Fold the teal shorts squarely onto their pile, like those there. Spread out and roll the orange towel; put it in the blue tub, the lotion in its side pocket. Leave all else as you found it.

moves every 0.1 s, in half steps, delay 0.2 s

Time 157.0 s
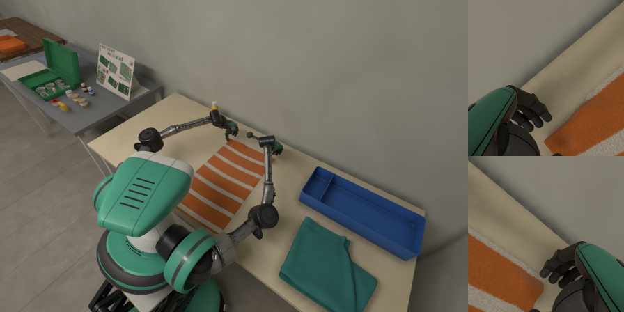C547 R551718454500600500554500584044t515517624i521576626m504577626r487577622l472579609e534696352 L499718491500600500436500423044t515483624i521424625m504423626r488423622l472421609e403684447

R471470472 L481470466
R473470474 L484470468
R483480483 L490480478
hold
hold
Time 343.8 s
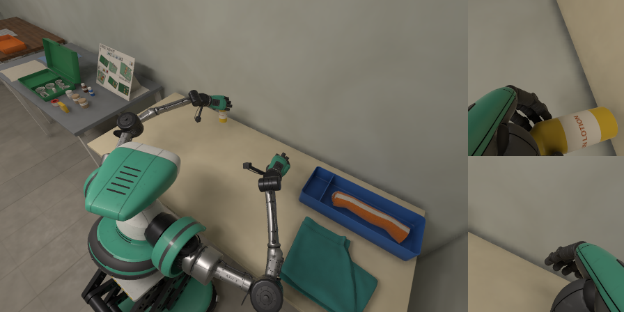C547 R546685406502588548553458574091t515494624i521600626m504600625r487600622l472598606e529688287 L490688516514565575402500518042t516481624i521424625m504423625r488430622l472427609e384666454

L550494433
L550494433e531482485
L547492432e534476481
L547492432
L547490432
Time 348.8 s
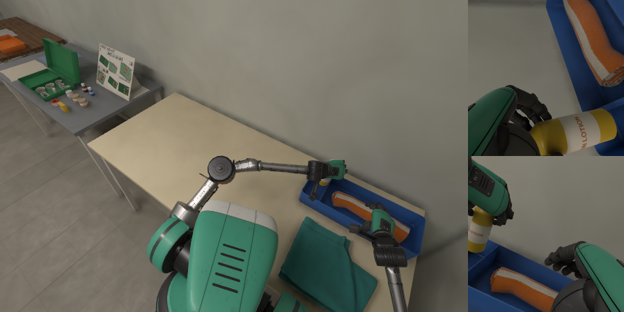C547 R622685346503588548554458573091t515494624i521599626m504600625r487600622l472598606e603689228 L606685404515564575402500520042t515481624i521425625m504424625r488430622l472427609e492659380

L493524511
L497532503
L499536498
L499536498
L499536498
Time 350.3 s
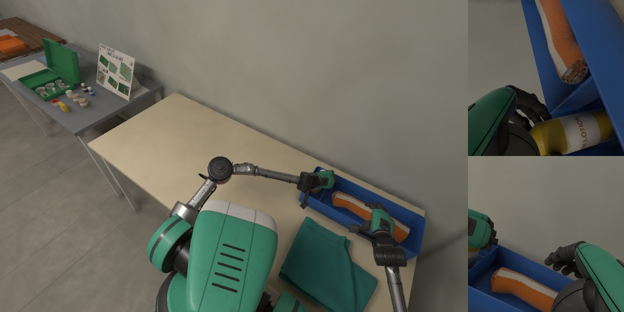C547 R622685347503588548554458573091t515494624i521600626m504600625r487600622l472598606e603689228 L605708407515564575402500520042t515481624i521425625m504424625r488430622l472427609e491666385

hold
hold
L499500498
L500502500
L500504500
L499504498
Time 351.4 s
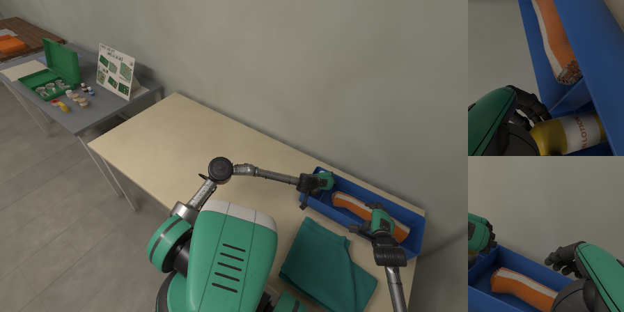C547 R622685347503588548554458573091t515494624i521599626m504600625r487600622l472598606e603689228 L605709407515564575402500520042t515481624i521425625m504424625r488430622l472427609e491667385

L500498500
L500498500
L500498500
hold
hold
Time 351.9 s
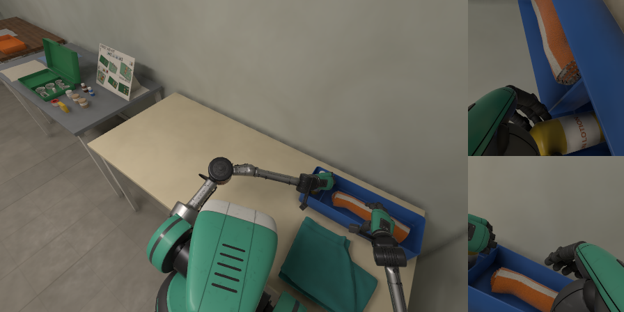C547 R622685347503588548554458573091t515494624i521600626m504600625r487600622l472598606e603689228 L605709407515564575402500520042t515481624i521425625m504424625r488430622l472427609e491667385

hold
Lt501488498i500507499m500506499
Lt500496500i500502500m500502500
Lt500501500i500499500m500499500r500499500l500499500
Lt500501500i500499500m500499500r500498500l500498500
Lt500501500i500498500m500498500r500497500l500497500
Lt500502500i500498500m500498500r500497500l500497500
Lt500507500i500495500m500495500r500493500l500493500
Lt500511500i500490500m500489500r500485500l500485500
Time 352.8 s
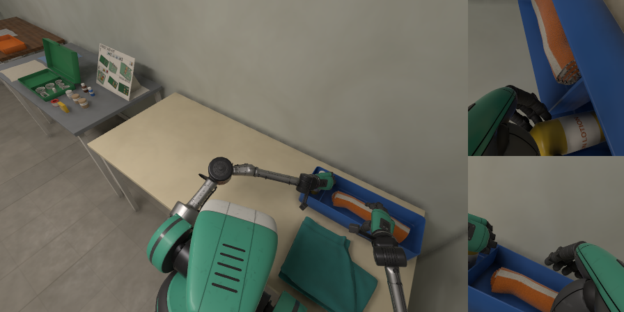C547 R622685347503588548554458573091t515494624i521599626m504600625r487600622l472598606e603689228 L605709407515564575402500520047t515484624i521422625m504421625r488427622l472425609e491667385

Lt500512500i500489500m500489500r500484500l500485499
Lm500493500
Lm500498500
Lt500501500
hold
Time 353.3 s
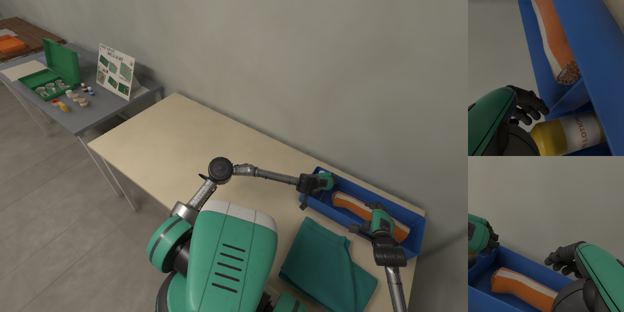C547 R622685347503588548554458573091t515494624i521600626m504600625r487600622l472598606e603689228 L605709407515564575402500520073t515497624i521410625m504409625r488409622l472408608e491667385

hold
L497490491t500502500i500497500m500497500r500497500l500497499
L495480481t500503500
L495474474t500504500i500495500m500495500r500495500l500496498
L495474474i500497500m500498500r500497500l500498499
L496474476t500505500i500495500m500495500r500495500l500496498
L495472474t500503500i500497500m500497500r500497500l500496498
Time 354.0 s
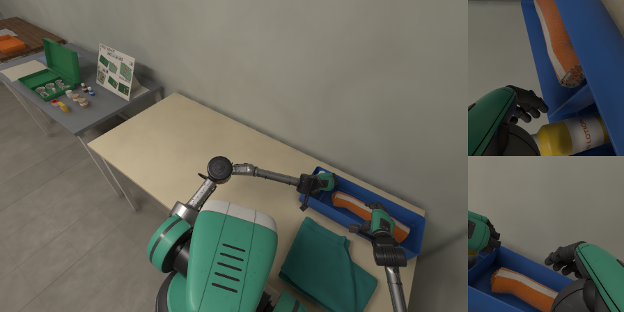C547 R622685347503588548554458573091t515494624i521599626m504600625r487600622l472598606e603689228 L604706404515564575402500520081t515501624i521405626m504405625r488405622l472405607e490664385

L491460465t500505500i500495500m500495500r500495500l500494497
L489442453t500503500i500498500r500497500
L490432448t500505499i500496499m500494500r500495500l499493497e494458479
L485436448t500502499m500497500e493462481
L468450465500504500500t500503499i500497499m500497500r500497500l499496498e472470499
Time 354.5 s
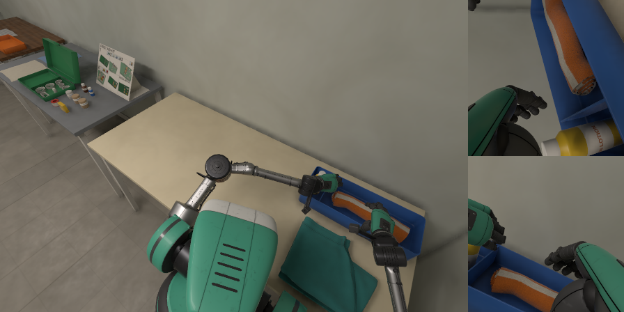C547 R622685347503588548554458573091t515494624i521599626m504600625r487600622l472598606e603689228 L602695395515564575402500520093t515508624i521399626m504399625r487399622l473402606e489658382

L449464482500508500500
L438472493500512500500i500499500m500498500r500499500l500499499
L436474494500512500500m501500500
L436474494500512500500t500501500i500499500m500499500r500499500l500499499
L438474493498512501500t501500500i500501500m501500500
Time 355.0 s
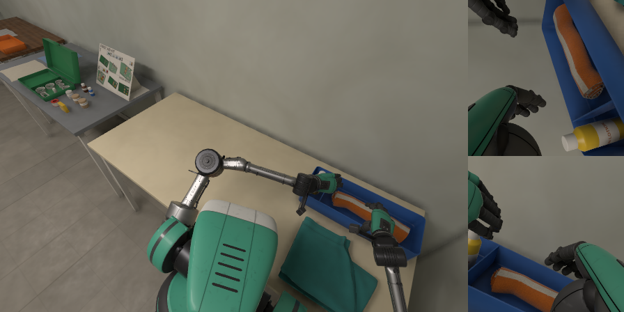C547 R622685347503588548554458573091t515494624i521599626m504600625r487600622l472598606e603689228 L591684387520564574404500526096t515511623i521395624m504395625r487395622l472398604e477652385

L438476493498512501500t500501500i500499500m500499500r500499500l499496498
L442476493501510502500m500499500e438492512
L462484495501506502500t500501500
hold
L498500501498500501500
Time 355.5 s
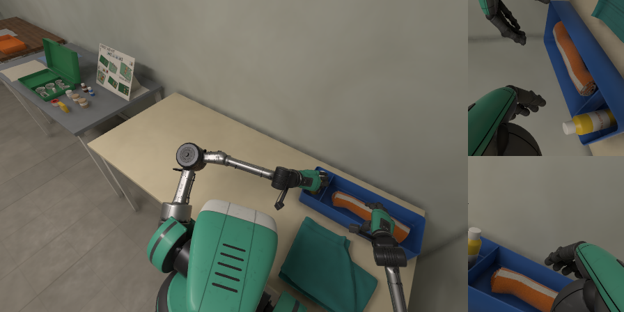C547 R622685347503588548554458573091t515494624i521599626m504600625r487600622l472598606e603689228 L576678385528563572407500536096t515512623i521394624m504394625r487393622l472396602e462651389

hold
hold
hold
B494501500
B484502500
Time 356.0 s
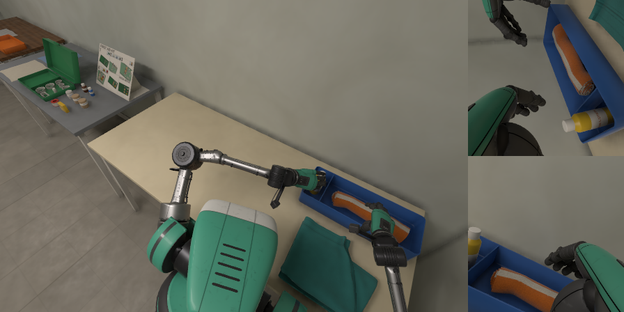C547 R622685347503588548554458573091t515494624i521600626m504600625r487600622l472598606e603689228 L576678385528564571407500536096t515512623i521394624m504394625r487393622l472395602e462651390

B472503500
L493492492 B461504500
B451506499
B443507499
B437507500
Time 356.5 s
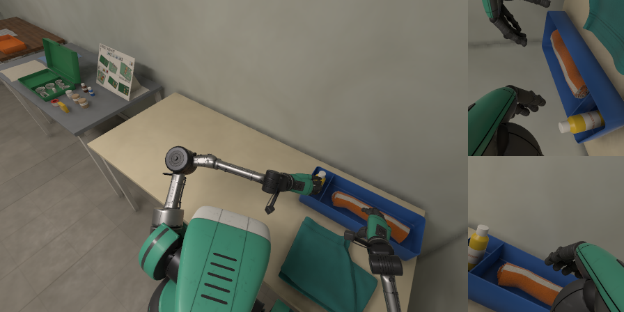C547 R613686338503588548554458573091t515494624i521600626m504600625r487600622l472598606e592689216 L567678376528564571407500536096t515512623i521394624m504394625r487393622l472395602e451651378

B433508500
B431508500
B431508499
B434508500
B439508499
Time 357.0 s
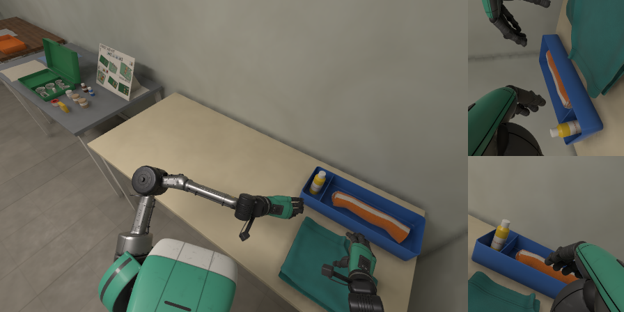C547 R589685313503588548554458573091t515494624i521599626m504600625r487600622l472598606e568689192 L543678352528564571407500536096t515512623i521394624m504394625r487393622l472395602e427651354

B445506500
B454505500
B464504500
B476503499
B487502500
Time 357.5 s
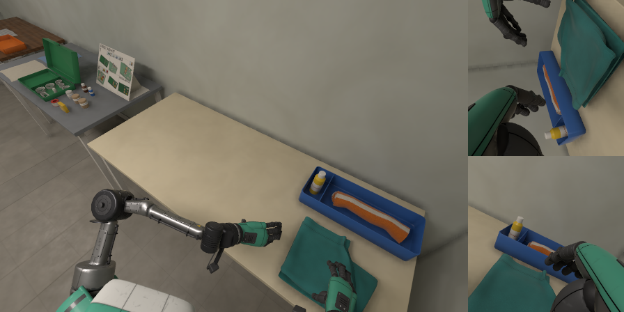C547 R569685292504587548554458573091t515494624i521599626m504600625r487600622l472598606e549689173 L523677331528564572407500537096t515512623i521394624m504394625r487393622l472395602e409651335

hold
hold
hold
hold
hold
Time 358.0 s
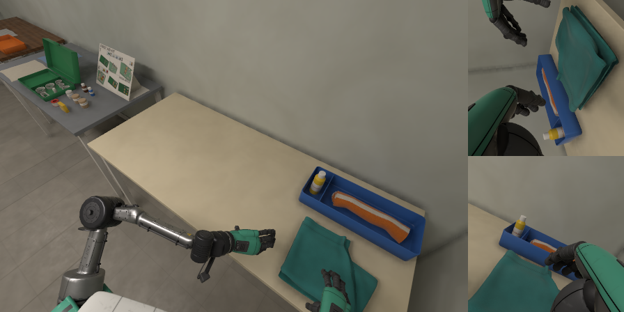C547 R566686289503588548554458573091t515494624i521599626m504600625r487600622l472598606e547689170 L520678328528564571407500537096t515512623i521394624m504394625r487393622l472395602e406651333

hold
hold
hold
hold
hold
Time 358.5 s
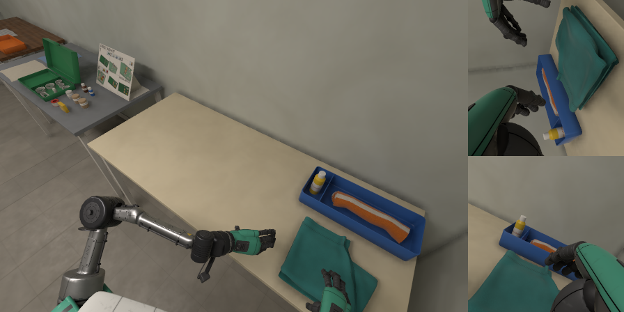C547 R566685289503588548554458573091t515494624i521599626m504600625r487600622l472598606e547689170 L520678328528564571407500537096t515512623i521394624m504394625r487393622l472395602e406651333

hold
hold
hold
hold
hold
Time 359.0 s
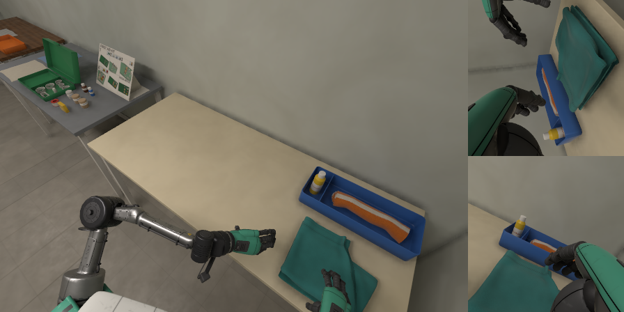C547 R566685289503588548554458573091t515494624i521599626m504600625r487600622l472598606e547689170 L520678328528564571407500537096t515512623i521394624m504394625r487393622l472395602e406651333

hold
hold
hold
hold
hold
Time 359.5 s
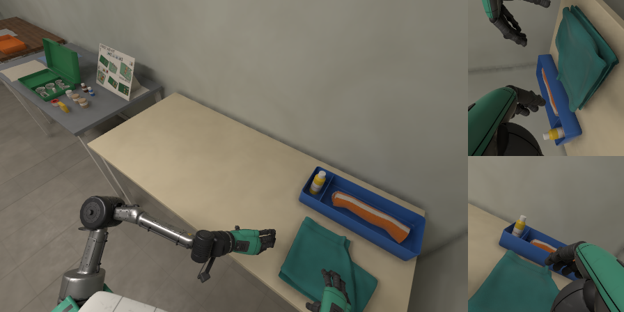C547 R566685289503588548554458573091t515494624i521599626m504600625r487600622l472598606e547689170 L520678328528564571407500537096t515512623i521394624m504394625r487393622l472395602e406651333

done
